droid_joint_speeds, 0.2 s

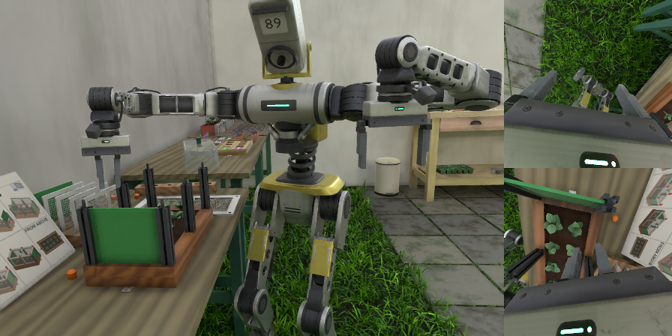R joints 95 49 -89 84 -89 90 -12, 527 -282 230, 10 3 -99, 72 -69 5, 26. L joints 114 80 -94 115 -78 106 -113, 350 361 292, 0 0 -100, 50 -87 0, 110. Torso joints 397. Base. Camera 1095 456 457, -85 -48 -23, -48 87 -5

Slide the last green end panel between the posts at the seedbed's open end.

[-0.03, 0.42, 0.05, 0.20, -0.06, -0.08, 1.01, 0.76, 0.00, 0.00, 0.00, 0.00, 0.00, 0.00, 0.00, 0.00, 0.000, 0.000, 0.000, 0.00]
